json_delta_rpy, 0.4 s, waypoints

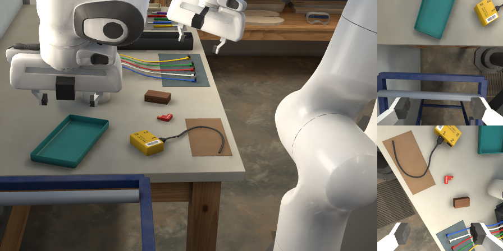R 533 -69 219, 13 23 -96, 96 23 19, 80. L 544 413 236, 21 -20 -96, -79 -61 -5, 80. Camera -116 1102 684, 44 -77 -47, -86 -52 4

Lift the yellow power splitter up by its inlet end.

{"right": {"position": {"x": 34.8, "y": 63.1, "z": -33.9}, "rotation": {"roll": 3.3, "pitch": 6.0, "yaw": 17.4}}, "left": {"position": {"x": -43.7, "y": -94.5, "z": -2.6}, "rotation": {"roll": 15.7, "pitch": -13.9, "yaw": -16.1}, "grip": 0.45}}
